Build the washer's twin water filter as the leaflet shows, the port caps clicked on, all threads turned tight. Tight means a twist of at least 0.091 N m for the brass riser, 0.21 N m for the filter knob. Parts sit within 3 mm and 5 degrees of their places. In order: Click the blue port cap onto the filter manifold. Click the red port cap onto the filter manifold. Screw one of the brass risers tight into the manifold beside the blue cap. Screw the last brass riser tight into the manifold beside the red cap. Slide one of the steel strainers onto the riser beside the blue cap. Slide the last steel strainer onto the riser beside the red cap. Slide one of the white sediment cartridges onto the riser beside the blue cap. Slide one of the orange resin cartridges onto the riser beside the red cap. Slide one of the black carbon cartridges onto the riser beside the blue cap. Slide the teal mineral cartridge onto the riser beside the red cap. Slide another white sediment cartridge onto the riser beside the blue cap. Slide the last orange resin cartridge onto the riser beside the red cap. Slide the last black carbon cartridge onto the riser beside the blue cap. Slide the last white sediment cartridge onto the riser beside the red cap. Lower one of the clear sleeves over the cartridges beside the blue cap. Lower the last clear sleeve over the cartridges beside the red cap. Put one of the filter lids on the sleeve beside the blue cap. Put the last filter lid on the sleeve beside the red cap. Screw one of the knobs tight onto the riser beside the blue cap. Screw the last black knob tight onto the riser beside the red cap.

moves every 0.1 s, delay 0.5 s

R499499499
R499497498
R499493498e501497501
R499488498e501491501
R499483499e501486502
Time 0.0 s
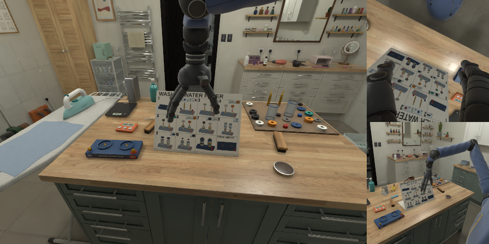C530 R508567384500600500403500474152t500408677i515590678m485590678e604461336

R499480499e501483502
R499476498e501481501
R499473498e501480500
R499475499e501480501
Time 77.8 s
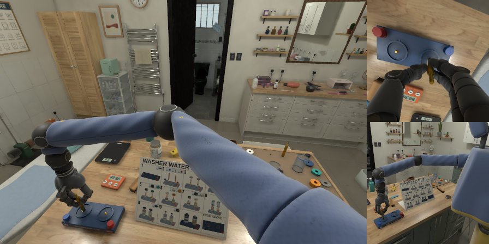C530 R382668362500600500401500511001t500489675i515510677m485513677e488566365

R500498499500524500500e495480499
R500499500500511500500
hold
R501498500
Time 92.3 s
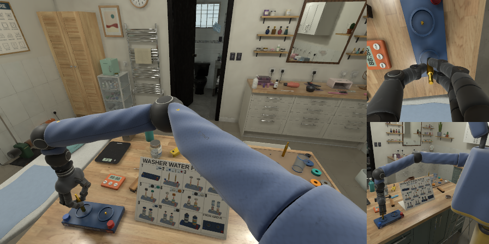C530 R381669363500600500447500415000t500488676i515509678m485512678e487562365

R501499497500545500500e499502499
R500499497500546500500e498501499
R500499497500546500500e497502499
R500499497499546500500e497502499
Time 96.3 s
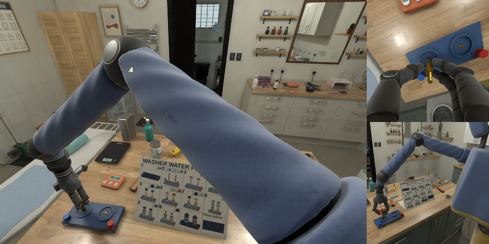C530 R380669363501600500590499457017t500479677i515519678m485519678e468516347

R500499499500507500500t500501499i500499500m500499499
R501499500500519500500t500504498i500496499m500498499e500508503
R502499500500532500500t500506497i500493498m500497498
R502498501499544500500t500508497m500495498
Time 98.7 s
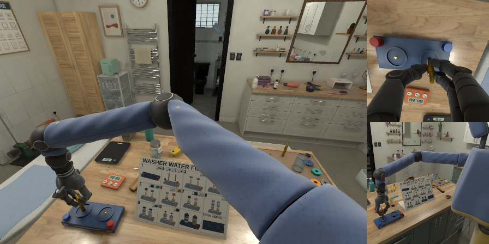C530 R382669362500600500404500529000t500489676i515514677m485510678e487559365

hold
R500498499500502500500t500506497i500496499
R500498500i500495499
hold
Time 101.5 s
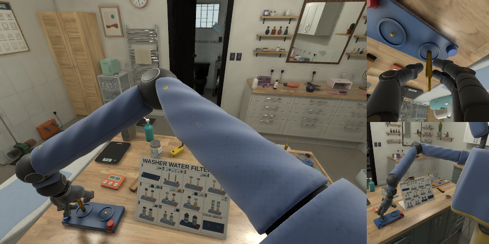C530 R381669362481590538411500455020t500478676i515521678m485521678e485534363

R501499500501488503500i500495500m500495500
R500499499500495501500t500505500i500495500m500495500
Ri500495500m500501500
Rt500502500i500495500m500501500
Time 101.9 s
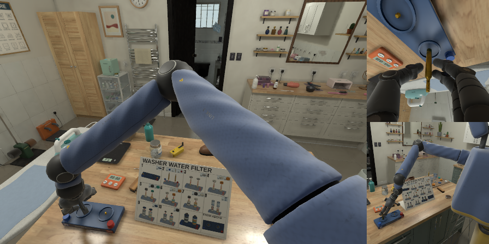C530 R382669362460585535436501424020t500478676i515521678m485521678e498531370

Ri500499500m500499500
Rt500511496i500493497m500490497
R499500499500503500500t500518491i500487494m500484494
R499500498500508500500t500516493i500488495m500487495
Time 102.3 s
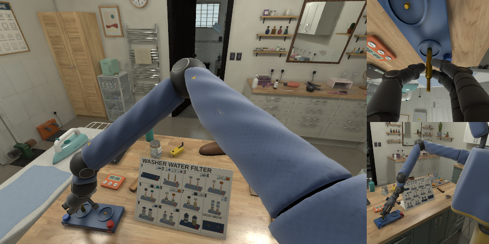C530 R382669362452583530448500415009t500484677i515515678m485516678e502531371

R498499497500514500500t500518491i500486494m500486494
R498499497500518500500t500519491i500485493m500485494e476507491
R498499497501521500500t500521489i500483492m500483492
R498499496501522500500t500524487i500481491m500481491
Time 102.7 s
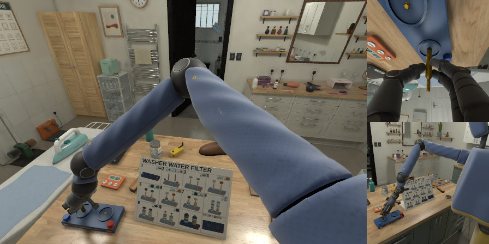C530 R382669362452583530447500415006t500486677i515513678m485515678e502531371

R498499497501522500500t500525487m500480491e466509484
R497499497501522499500i500481491
R497499497501523499500
R498499498501523500500
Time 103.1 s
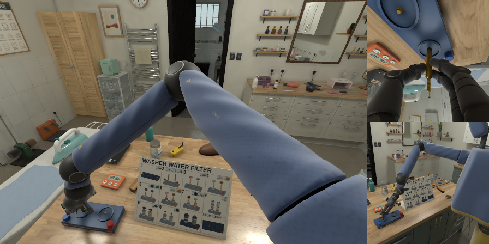C530 R382669361459583539430499429005t500486676i515513678m485514678e493534368

R498499498501522500500
R498499499501522500500e469511480
R498499500501520500500
R499499500501516499500e475505482
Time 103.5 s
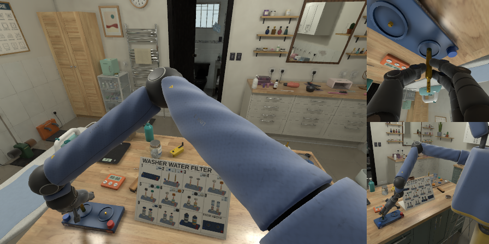C530 R382669361474583550411500455004t500486676i515512677m485514678e480538361

R499499501501511499500i500484493
R500499501e490499492
hold
hold
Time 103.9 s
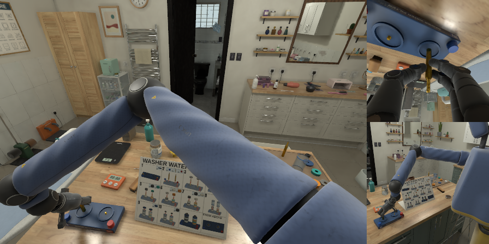C530 R381669361491583555401499485004t500486676i515511677m485515678e469542354

hold
hold
hold
hold
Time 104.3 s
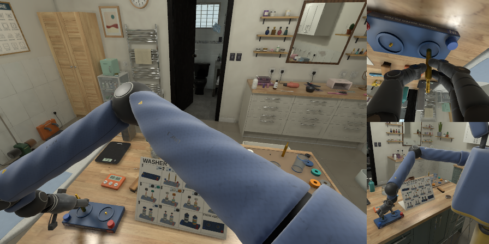C530 R381669361499583556400500498003t500486676i515510676m485515678e465542350

Rt500513494i500493497m500489496
Rt500499500i500499500m500499500
Rt500499500i500502500m500501500
Rt500498500i500503500m500502500
R501499501501500500500t500497500i500505500m500504500
Rt500492500i500510501m500508500
R501499499t500491500i500510501m500506500
Rt500494500
Rt500498500i500504501
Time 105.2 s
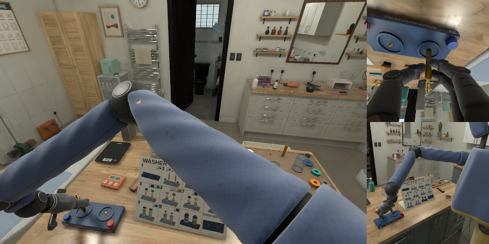C530 R381669361499583556400500498008t500484677i515511677m485517678e465541350

hold
R501495499498500500500
R500488500494500500500
R500480502490500500500
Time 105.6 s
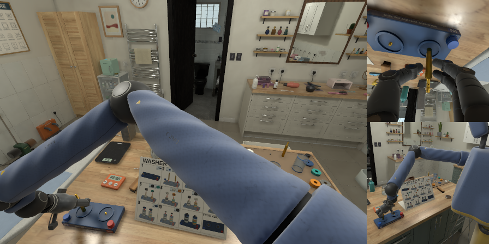C530 R381669361499583556400500498025t500475677i515521677m485523678e465541350

R500474503486500500500e522477513
R501470503484500500500e522470511
R500469502484500500500e523479512
R503469506485500500500t500502499i500498499m500498499e524481512
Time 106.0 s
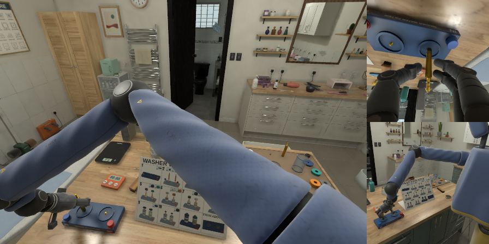C530 R381667361499585553400500498026t500475677i515523678m485524678e467540352

R508469511488499500500t500508497i500494498m500493498e523472508
R519475522492498500500t500503499i500498499m500498499e528475511
R531486534496496500500t500508497i500494498m500493498
R540495542499495500500t500498502i500501501m500501501
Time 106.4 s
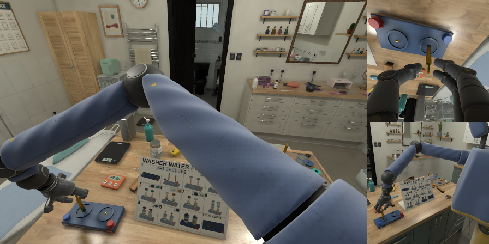C530 R381654362499595531400500498026t500475677i515523678m485524678e476530357

R546499547500495500500t500502500i500498500m500497500e546496521
R546499548500494500500t500495502i500503501m500503501e548495519
R546499547500494500500t500498501i500502501m500502501e548500518
R547499544500494500500e551508519
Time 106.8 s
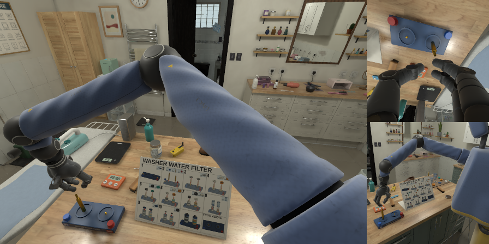C530 R389647371499598521400500494016t500480675i515519677m485519677e489520362

R551499541500494500500e553507517
R553499538501494500500e552500512
R555499534501493500500e552498509
R557499530500493499500e552499507
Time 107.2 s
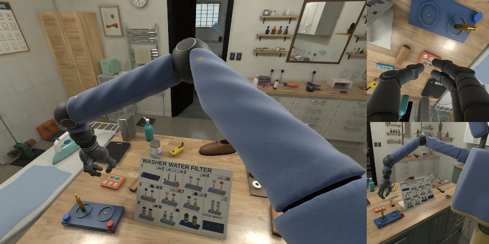C530 R408646392497598521401500486018t500479676i515520677m485519677e509518371

R558499527499493499500e551498504
R560499525498493499500e551498502
R561499524497493499500e551499500
R561499522497493499500e549500498
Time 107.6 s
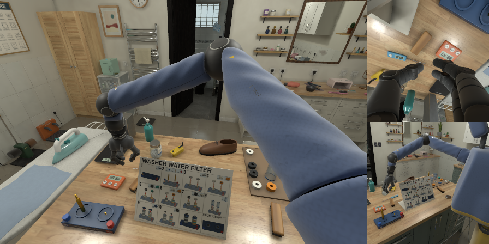C531 R432647410494598521403500476019t500478676i515521678m485520678e534518377

R561499520498493498500e548500496
R562498519498493498500e544500495
R563499518497493498500e543500493
R563499516497493498500e543504492
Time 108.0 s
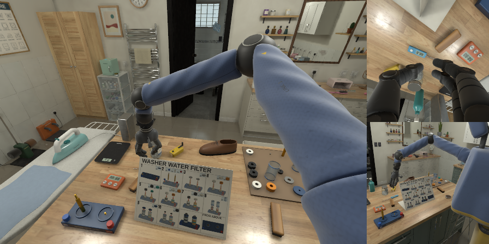C530 R458647422493598517406500465019t500478676i515521678m485520678e557516378

R562499515498493498500e544510492
R563499515498493498500e546518492
R564499514498493498500e542517491
R563499513498493498500e538519491
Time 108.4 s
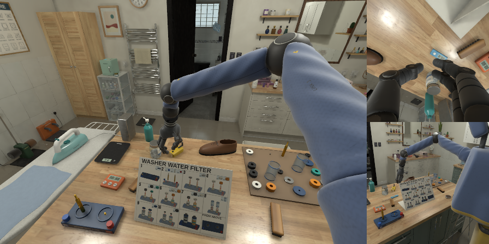C530 R486647431493599512411500455019t500478676i515521678m485520678e578514375

R563498512498493497500e535516490
R564499512498493497500e528509490
R563499511498492498500e524503489
R563498510498493498500e522505490
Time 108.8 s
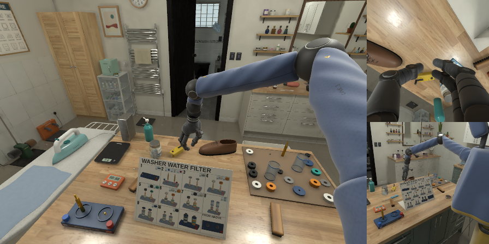C531 R514647438494600508417499445019t500478676i515521678m485520678e599519370

R564498510498493497500e523514491
R564499510498493497500
R564500510498493497500
R564498510499493497500
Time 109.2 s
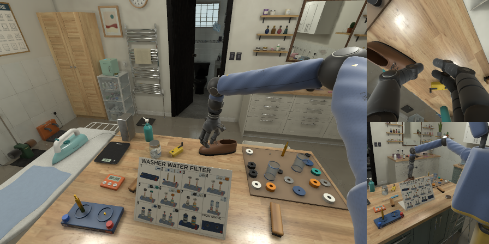C531 R542648444496600504424499435019t500478676i515521678m485520678e614523365

R564498509500493498500e514501491
R564498509501493499500e513502492
R564498509501493499500e512509494
R564499509501494499500e511518497
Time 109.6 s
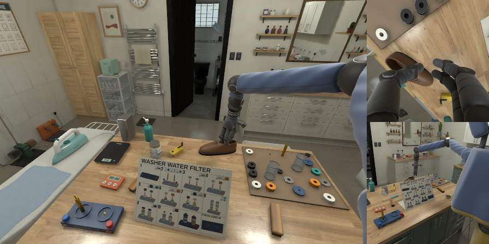C531 R571648449498600500431499427019t500478676i515521678m485520678e625526360

R564499510500494499500e507514497
R565500509500494499500
R564498510501494499500
R563497510501494499500
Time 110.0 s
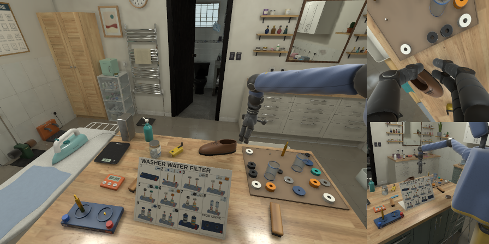C530 R600648454499600500440499420019t500478676i515521678m485520678e632527355

R564497509501494499500e488522513
R560499508501494498500e481525518
R555502507500495498500e471526524
R546504507500496499500e463529528
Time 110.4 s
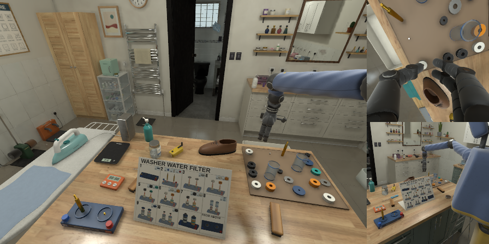C531 R628648460499600499447499415019t500478676i515521678m485520678e635531353

R533509505501497499500e465535525
R519510503
R507506499
R500502496
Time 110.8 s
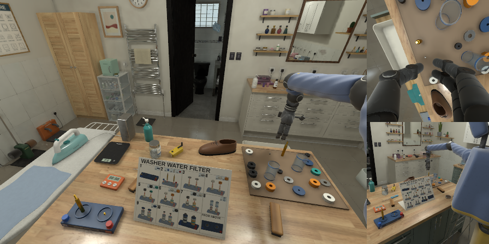C530 R655649464499600499455499411019t500478676i515521678m485520678e629539359

hold
hold
hold
hold
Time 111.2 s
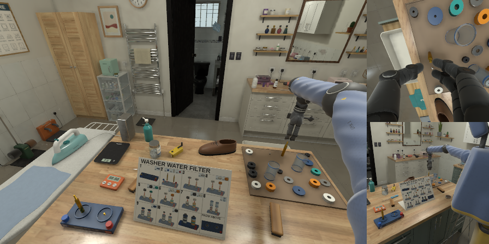C531 R667654467499600499458499409019t500478676i515521678m485520678e621548364

hold
R498507493
R498517491
R500526492
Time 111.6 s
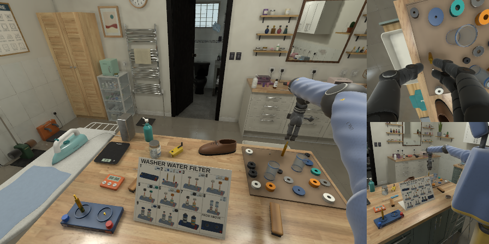C531 R666653467500600500458500409019t500478676i515521678m485520678e621548365

R499531495
R497530496
R498524496
R498516496
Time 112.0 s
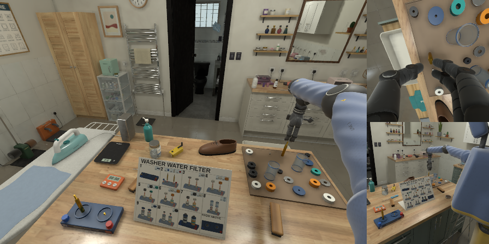C531 R667657466500600500458500409019t500478676i515521678m485520678e623549364

R498510495
R498503495
hold
hold
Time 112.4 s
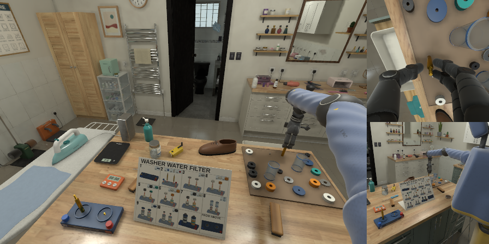C531 R667671466500600499458499409019t500478676i515521678m485520678e620558365

Rt500504500i500496500m500496500
Ri500495500m500495500
Rt500504500i500495500m500495500
Rt500504500i500495500m500495500
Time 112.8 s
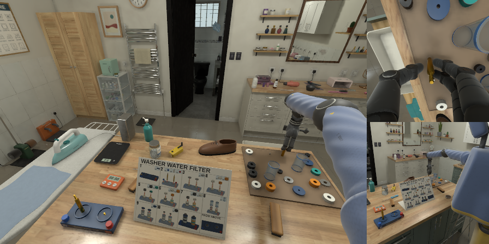C531 R667674466500600500458500409019t500478676i515521678m485520678e620560365

Rt500504500i500495500m500495500
Rt500504500i500495500m500495500
Rt500504500i500495500m500495500
Rt500499500i500500499m500494500
Rt500502499i500498499m500498499
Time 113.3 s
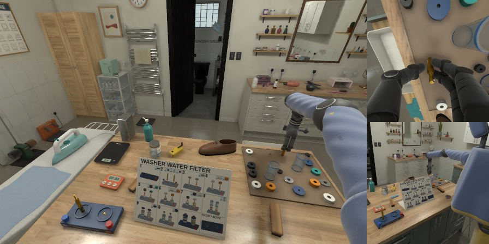C531 R667674466500600500458500409011t500483676i515516678m485516678e620560365

Rt500505498i500496498m500496498
hold
Rt500506498i500495499m500496498
hold
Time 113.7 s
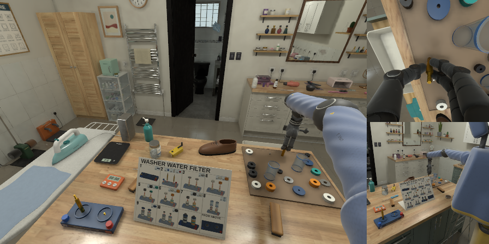C531 R667674466500600500458500409004t500486677i515512679m485511679e620560365

Ri500495498
Rt500506498
R498497495
R498488494m500496498
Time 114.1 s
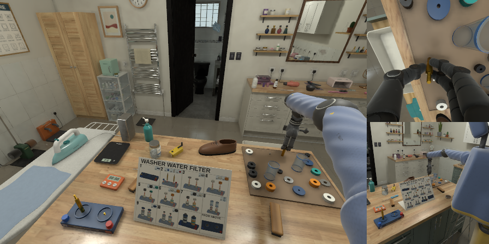C531 R667674466500600500458500409002t500486677i515512678m485510678e620560365

R496478493i500495498
R485474488500496500500t500506497
R473475484500492500500t500507497i500494498m500495498
R464474481500490500500
R458476480499489500500t500507497
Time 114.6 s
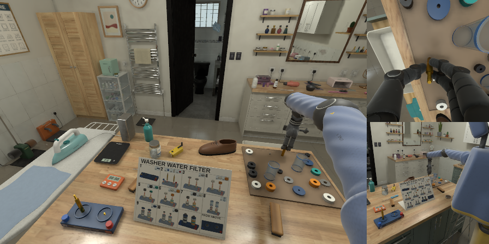C531 R666673466500600500458500409002t500486677i515512678m485510678e621559364

R453477480499487501500
R447476479499485501500
R444475476499483501500
R443474475499482501500
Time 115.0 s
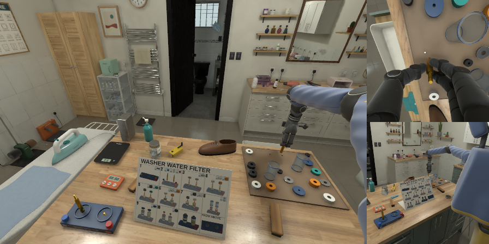C531 R656662461501600501467501406001t500487676i515512678m485510678e635544355

R443473476499482501500
R443474476499482501500
R442474476499482500500e496485500
R442474476499481500500
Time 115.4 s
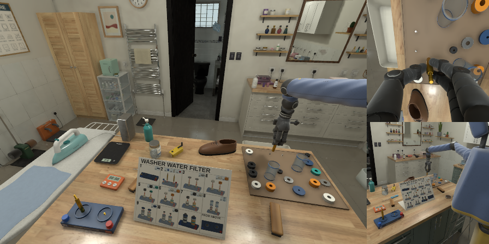C531 R634652452501600501489501401001t500487676i515512678m485510678e645534346

R442474477498480501500
R443475477498480501500
R443474477499480501500e487486508
R442474476499479501500e484483509
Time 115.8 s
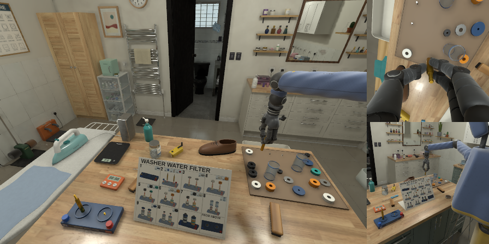C530 R609641442501600502517501401001t500487676i515512678m485510678e648527342

R442474476499479500500e481483511
R441474476499479500500e479485513
R441474476499479501500e477483513
R441475476498479501500e475481513
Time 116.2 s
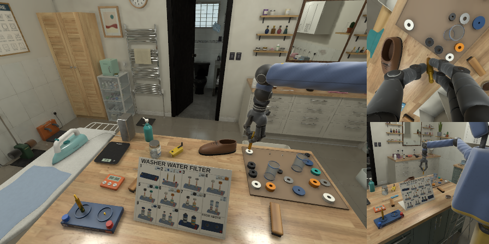C530 R585630432500600501546501411001t500487676i515512678m485510678e645521343

R441476476498478500500e470476513
R441476477499478500500e469475512
R440477476499479501500e464466509
R440478476499479501500e461466508
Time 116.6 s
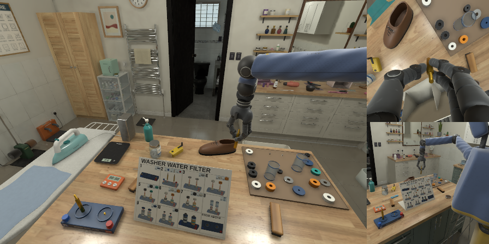C530 R560620421500600501572501430001t500487676i515512678m485510678e637512347

R440478475499478500500e462475510
R440480475499478500500e462481511
R440481476499479501500e461484511
R440483476500479501500e460486510
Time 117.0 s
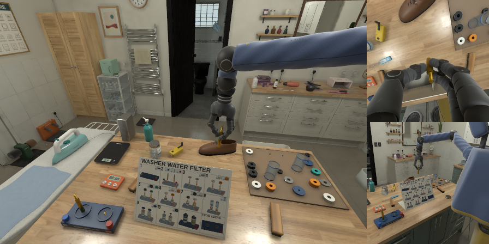C530 R535610411500600501590500457001t500487676i515512678m485510678e623499351

R440484475500478501500e457486510
R439486474499479501500e455487509
R439488474499479500500e453489508
R439491474500479500500e452491507
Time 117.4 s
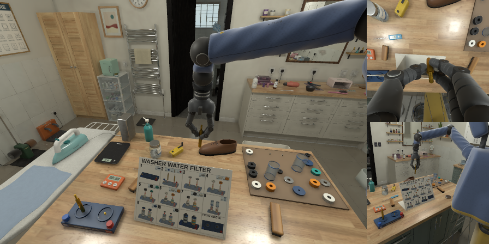C530 R510602400501600500599500489001t500487676i515512678m485510678e605488355

R439494474500480501500e451492506
R440498474500480501500
R440502474500480501500
R440509475500481501500
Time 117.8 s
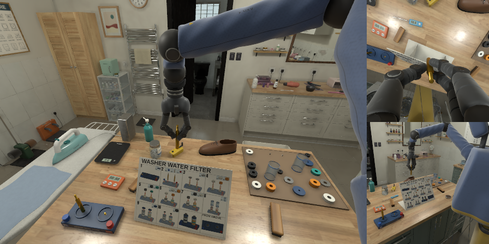C530 R484596389501600500598499522001t500487676i515512678m485510678e584480359

R442516475500481501500
R445524477500481501500e448519509
R448531478500481501500
R452537479500482501500
